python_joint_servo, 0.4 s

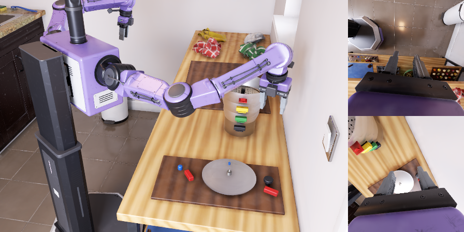R joints 162 90 45 65 36 134 -90, 393 -695 265, 19 5 -98, 27 -96 0, 60. L joints 118 57 70 90 -34 -129 15, 519 363 233, -8 15 -98, 87 50 1, 40. Torso joints 734. Base. Camera -587 -1227 871, 59 62 -52, 73 -69 0
right.servo_j([2.823, 1.577, 0.784, 1.130, 0.629, 2.337, -1.576])
right.gripper.move(0.060)
left.servo_j([2.066, 0.998, 1.219, 1.563, -0.598, -2.246, 0.270])
left.gripper.move(0.040)
torso.move(0.734)
base.move(0.000, 0.000, 0.000)

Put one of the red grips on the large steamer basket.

right.servo_j([2.627, 1.755, 1.049, 1.005, 0.587, 2.205, -1.756])
